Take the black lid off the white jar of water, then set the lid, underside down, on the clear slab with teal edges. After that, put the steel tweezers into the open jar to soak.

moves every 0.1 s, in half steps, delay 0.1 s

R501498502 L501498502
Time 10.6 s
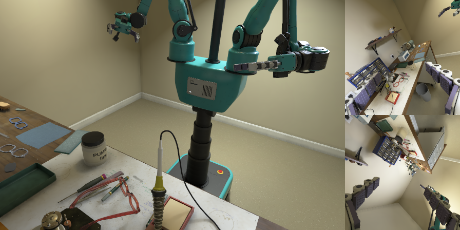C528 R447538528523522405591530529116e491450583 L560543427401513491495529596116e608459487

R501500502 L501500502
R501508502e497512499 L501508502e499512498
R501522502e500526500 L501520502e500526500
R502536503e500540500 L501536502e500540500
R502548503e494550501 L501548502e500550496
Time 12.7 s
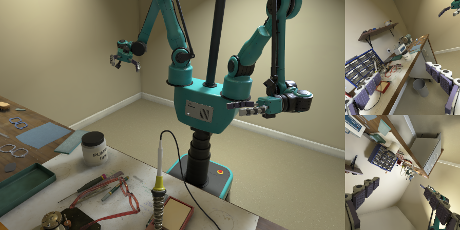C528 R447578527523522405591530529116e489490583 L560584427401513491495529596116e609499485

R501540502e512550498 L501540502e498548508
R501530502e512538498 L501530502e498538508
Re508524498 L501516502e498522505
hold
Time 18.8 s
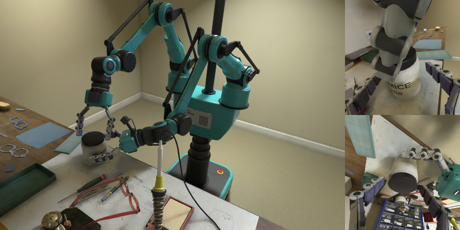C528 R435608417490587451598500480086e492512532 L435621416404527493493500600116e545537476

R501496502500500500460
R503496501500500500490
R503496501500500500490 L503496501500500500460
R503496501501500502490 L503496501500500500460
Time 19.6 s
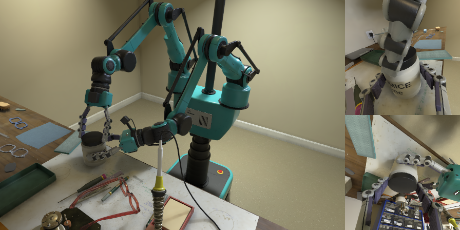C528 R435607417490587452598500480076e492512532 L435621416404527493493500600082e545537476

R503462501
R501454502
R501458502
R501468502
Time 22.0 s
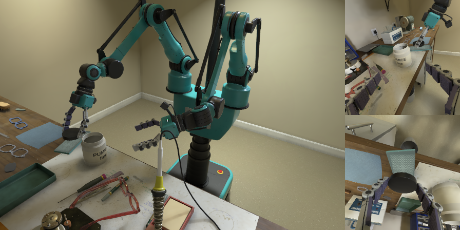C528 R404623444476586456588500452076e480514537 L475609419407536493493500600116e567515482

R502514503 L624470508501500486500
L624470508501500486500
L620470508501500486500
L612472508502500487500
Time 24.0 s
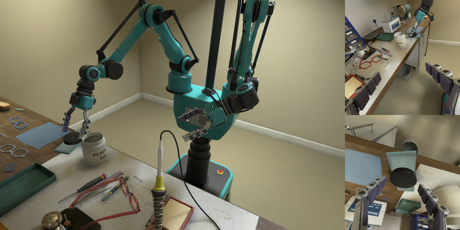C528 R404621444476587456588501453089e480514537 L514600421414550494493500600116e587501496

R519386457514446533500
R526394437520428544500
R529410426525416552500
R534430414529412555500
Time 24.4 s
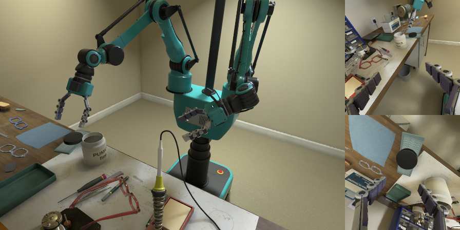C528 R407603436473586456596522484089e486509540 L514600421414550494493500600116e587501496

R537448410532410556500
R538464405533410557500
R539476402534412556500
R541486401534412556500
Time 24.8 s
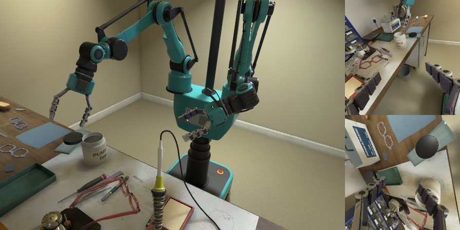C528 R414595418467584457573551546089e490512532 L514600421414550494493500600116e587501496

R542492400536414555500
R542494400537414557500
R542492400537414557500
R541494401537414557500
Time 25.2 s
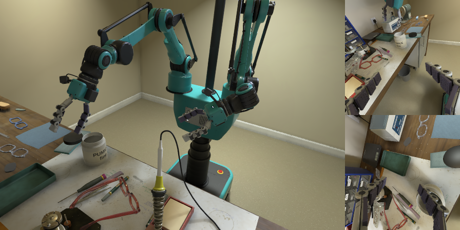C528 R421594401461582458521552583089e492520522 L514600421414550494493500600116e587501496

R539496402536414555500
R538500405535418554500
R537508410533422550500
R534522419532428549500
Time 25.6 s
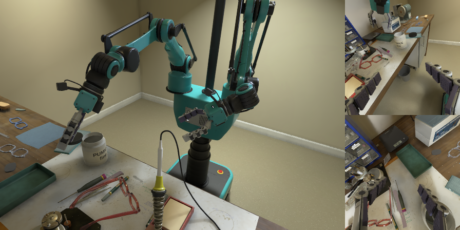C528 R427594386457579456470534589089e493527514 L514600421414550494493500600116e587501496

R529540429529436543500
R525548442525448536500
R518546458520462528500
R511534475513476518500
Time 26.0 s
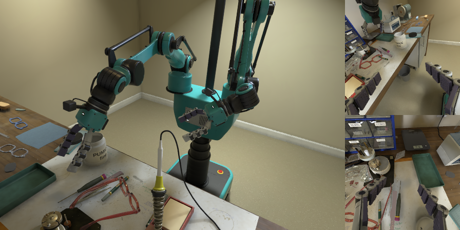C528 R432602373455576453432505573089e495543504 L514600421414550494493500600116e587501496

hold
hold
hold
hold
hold
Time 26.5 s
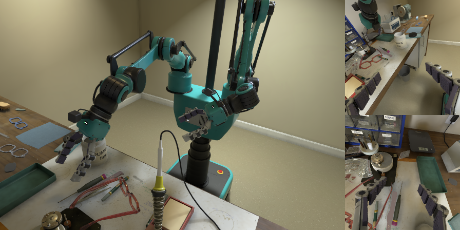C528 R433605371454575453428500570089e495545503 L514600421414550494493500600116e587501496

hold
hold
hold
R498496504
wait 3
R502508503500500500460
R502520503500500500460
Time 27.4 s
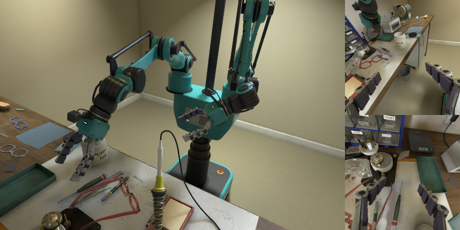C528 R432605371454575453428500570089e495545503 L514600421414550494493500600116e587501496

R503530501500500500460
R503532501
R503532501500500500460
R501532502500500500460
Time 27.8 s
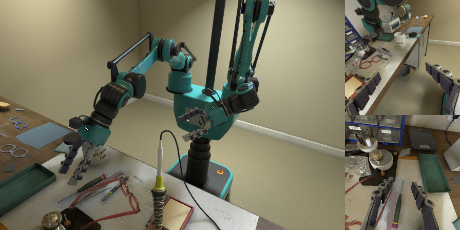C528 R433611371454575453428500570049e495547502 L514600421414550494493500600116e587501496

R501532502
R503532501
R503534501
R503534501
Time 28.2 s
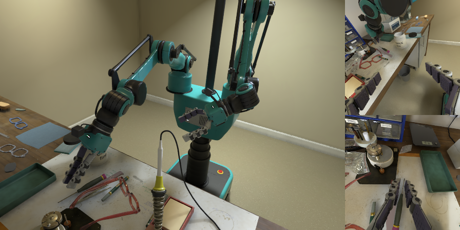C528 R433616371454575453428500570015e495549501 L514600421414550494493500600116e587501496

R503538501
R506536499
R512526493
R518514487
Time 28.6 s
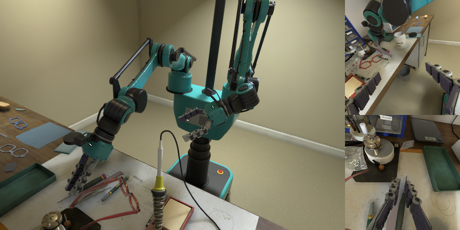C528 R434623370454575453428500570015e495552500 L514600421414550494493500600116e587501496

R522504483
R522500483
R522500483
R522498483
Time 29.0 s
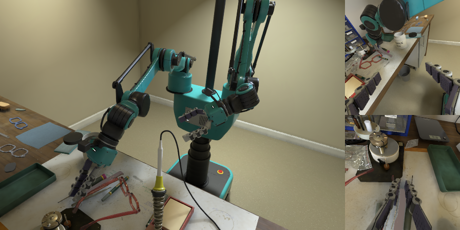C528 R437625367454576453428500570015e496556498 L514600421414550494493500600116e587501496

R522500483
R521498484
R513498490
hold
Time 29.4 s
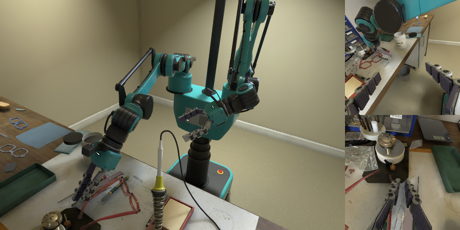C528 R441625363454576453428500570015e498562496 L514600421414550494493500600116e587501496

hold
hold
R493496508
R488496511
R483498514
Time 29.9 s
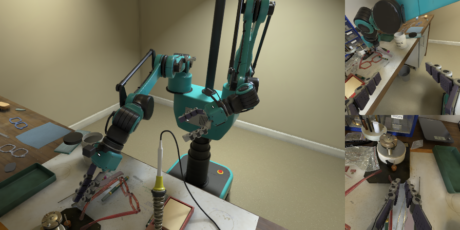C528 R441625363454575453428500570015e498562496 L515600421414550494493500600116e587501496

R482498513
R485504511
R492508507
R497512506
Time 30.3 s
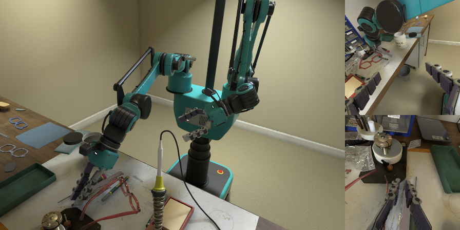C528 R439626365454575453428500570015e497561497 L514600421414550494493500600116e587501496

R500512504
hold
R499502503
hold
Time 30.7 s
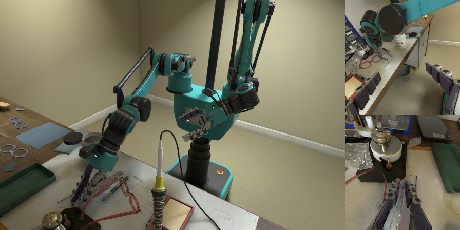C528 R438628365454575453428500570015e496561497 L514600421414550494493500600116e587501496

hold
R499500503499498498493
R499500503499498498493
R499500503500500500493
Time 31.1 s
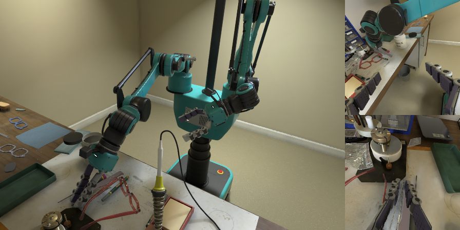C528 R438628365454575453428500570009e496561497 L515600421414550494493500600116e587501496

R501498502500500500495
hold
hold
hold
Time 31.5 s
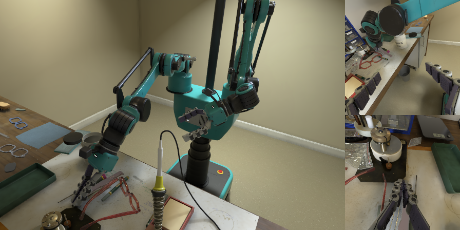C528 R438628365454575453428500569002e496561497 L514600421414550494493500600116e587501496

hold
R499484503
R498468505
R495448507
R491438512
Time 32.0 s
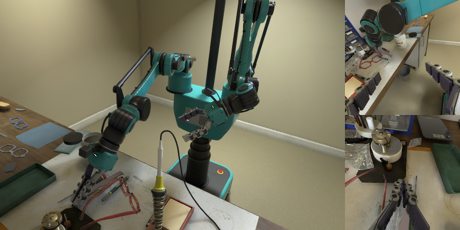C528 R438627365455575453428500569002e496560497 L514600421414550494493500600116e587501496

R489440513
R491452512
R494468510
hold
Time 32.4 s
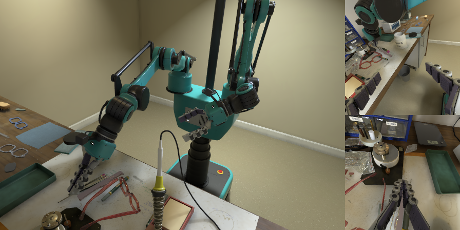C528 R437618367455575453428500569002e496554499 L514600421414550494493500600116e587501496

hold
R499496503
hold
hold
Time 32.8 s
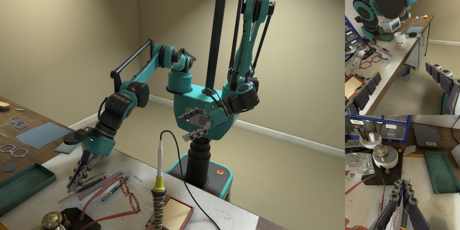C528 R436616367454575453428500569002e496553499 L514600421414550494493500600116e587501496

R496482514496502505500
R494464526490502510500
R489438545481504520500
R486420561476504527500
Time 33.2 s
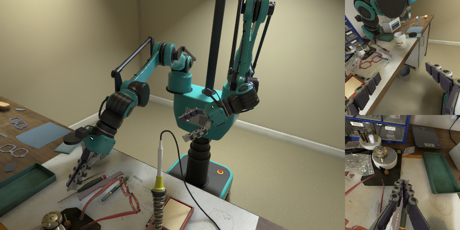C528 R436614368452573451428500570002e496548501 L514600421414550494493500600116e587501496

R482406574470506533500
R479402581468506537500
R478404586464506539500
R478410591462506542500
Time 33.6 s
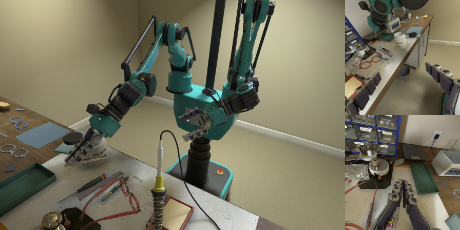C528 R433600379440555442430499572002e500528511 L515600421414550494493500600116e587501496

R478422595460508543500
R476434596460508543500
R476448596460508543500
R478458591462508542500
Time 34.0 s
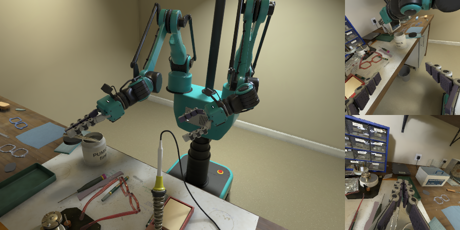C528 R429586395428525436433499575002e502518521 L514600421414550494493500600116e587501496

R485468575468506537500
R489476557475504528500
R494486533484502516500
R495492516
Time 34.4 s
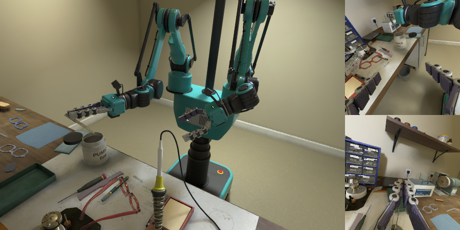C528 R427581408423496436436499577002e500518521 L514600421414550494493500600116e587501496

hold
hold
hold
R503514505
R508532509
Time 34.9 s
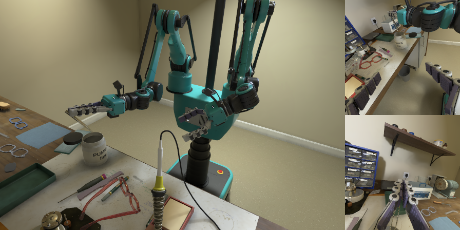C528 R426580410423491437436500577002e499519520 L514600421414550494493500600116e587501496

R511552512
R515564514
R516572516500502500500
R517574518
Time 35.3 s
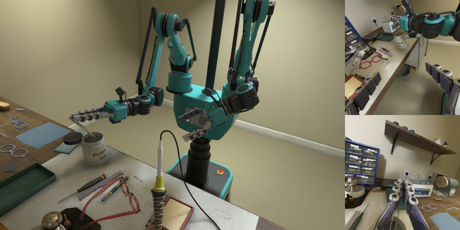C528 R428589412423490436436500577002e498525515 L514600421414550494493500600116e587501496

R516566516
R514558513
R510544510
R508532509
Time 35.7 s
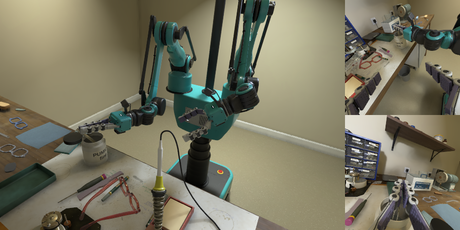C528 R431600414423490437437500577002e498531510 L514600421414550494493500600116e587501496

R504516507
hold
hold
hold
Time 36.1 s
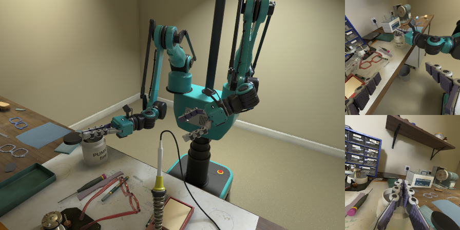C528 R432605415423491437437500578002e498534508 L514600421414550494493500600116e587501496

R501498502500500500529
hold
hold
R499496503
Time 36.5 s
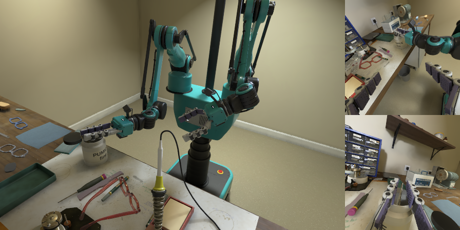C528 R432605415423491437437500578034e498534508 L514600421414550494493500600116e587501496

R499492503
R500476504
R504458500501500497500
R515450473509498488500
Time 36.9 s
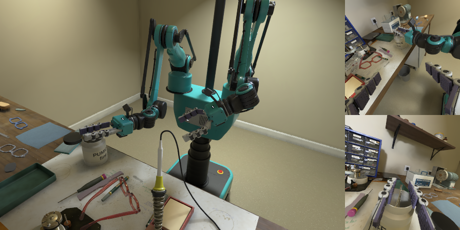C528 R432603415423491437437500578035e498533509 L514600421414550494493500600116e587501496

R525456438521496477500
R531474404531494466500
R535492384537492460500
R538504373540492457500
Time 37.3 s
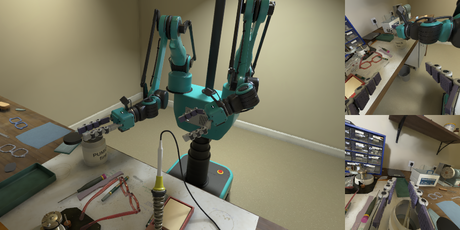C528 R436597401425514436435499576035e503523515 L514600421414550494493500600116e587501496

R537510371540492457500
R539518374539490455500
R538528380538490458500
R535544388536492459500
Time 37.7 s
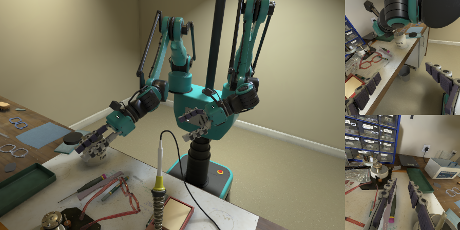C528 R442601379435547440432499573035e504528511 L514600421414550494493500600116e587501496

R533558396534492462500
R530568414528492468500
R524572436520494475500
R514570464512496484500
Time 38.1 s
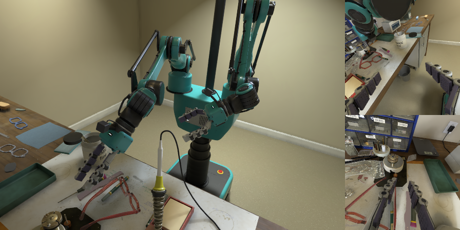C528 R447611362449569449429499570035e503550499 L514600421414550494493500600116e587501496

R506564485
R498552501
R493542511
R488524516
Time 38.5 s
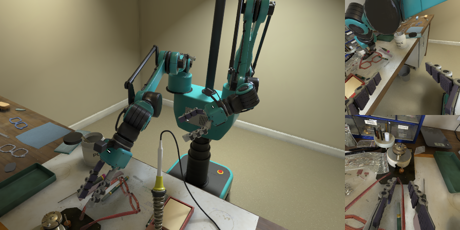C528 R448621360451572450428500570035e502559496 L514600421414550494493500600116e587501496

R486510520
R484500521
R484498521
R483496519
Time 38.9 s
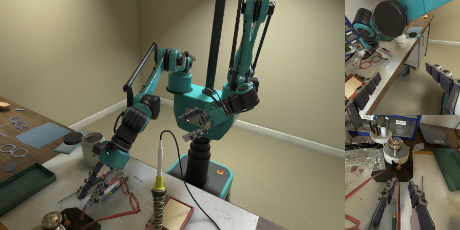C528 R446624363451572450428500570035e501555497 L515600421414550494493500600116e587501496

R483496519
R483496519
R484496521
R484496521
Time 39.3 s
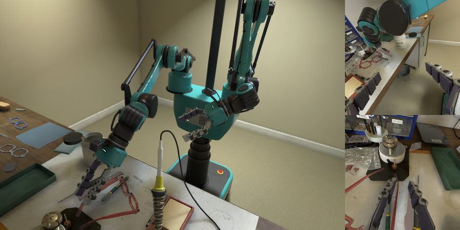C528 R443624366451572450428500570035e500553498 L514600421414550494493500600116e587501496

R484496521
R483496519
R483496519
R483496519
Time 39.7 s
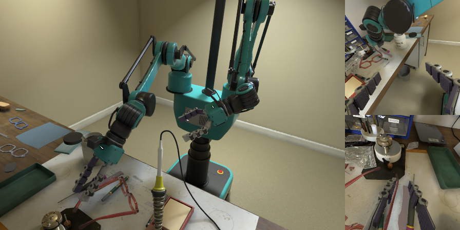C528 R440623369451572450428500570035e499549500 L514600421414550494493500600116e587501496

R487492517
R496476509
R509458504
R521430509
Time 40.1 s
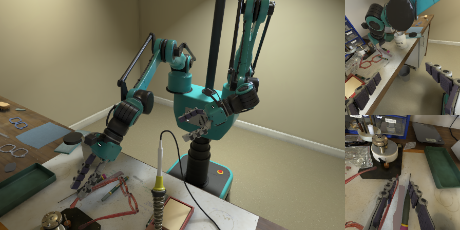C528 R439622371452572450428500570035e498547501 L514600421414550494493500600116e587501496

R530408520
R534392527
R533390530
R528408525
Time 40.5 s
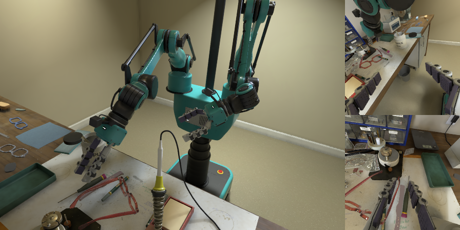C528 R444607373452572450428500570035e500537505 L514600421414550494493500600116e587501496

R520430519
R511458512500500500500
hold
hold
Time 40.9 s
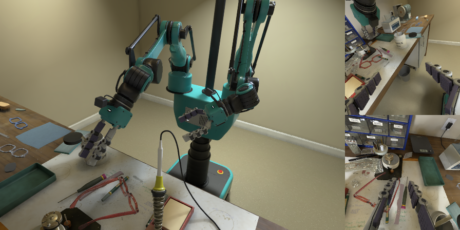C528 R447596376452572450428500570035e503529510 L514600421414550494493500600116e587501496

hold
hold
hold
hold
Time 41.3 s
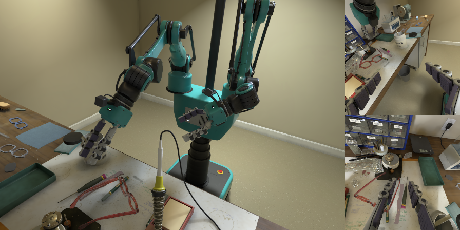C528 R447596376452572450428500570035e503529510 L514600421414550494493500600116e587501496

hold
hold
hold
hold
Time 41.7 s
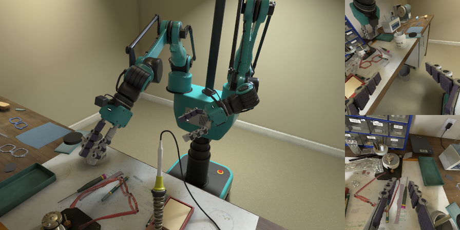C528 R447596376452572450428500570035e503529510 L514600421414550494493500600116e587501496

done
